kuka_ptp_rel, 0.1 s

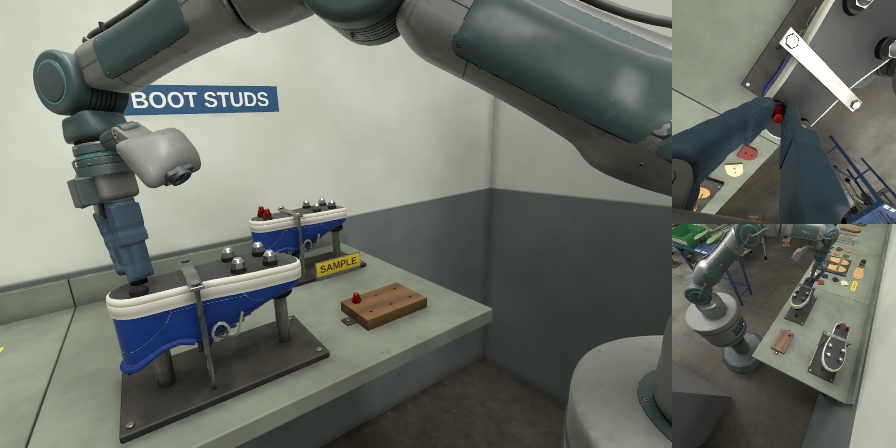R joints -30 49 55 2 83 -72, 616 342 190, -13 -4 -99, -97 -20 13, 13. Torso joints 135. Camera 88 420 353, 74 -63 -25, -66 -75 -7

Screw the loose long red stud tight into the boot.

PTP_REL {A1 0.34, A2 -1.02, A3 1.89, A4 1.12, A5 -2.25, A6 12.22}
GRIP(9.7)
